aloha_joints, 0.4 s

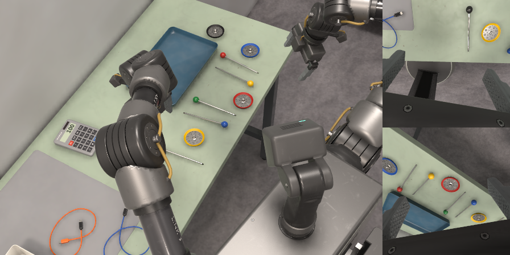R joints 10 112 -7 123 -63 13 68, 390 -525 1064, 30 6 -95, -82 52 -23, 110. L joints 136 -16 -130 75 -45 56 -172, 524 -60 1141, 0 0 -100, 0 -100 0, 110. Torso joints 729. Camera -100 374 2199, 42 -38 -83, -75 -66 -7
[2.381, -0.282, -2.277, 1.306, -0.780, 0.977, -3.004, 1.00, 0.171, 1.961, -0.124, 2.152, -1.098, 0.226, 1.183, 1.00, 0.729]

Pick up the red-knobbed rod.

[2.380, -0.281, -2.277, 1.307, -0.780, 0.975, -3.004, 1.00, 0.405, 1.840, -0.286, 2.157, -1.096, 0.121, 0.555, 1.00, 0.730]
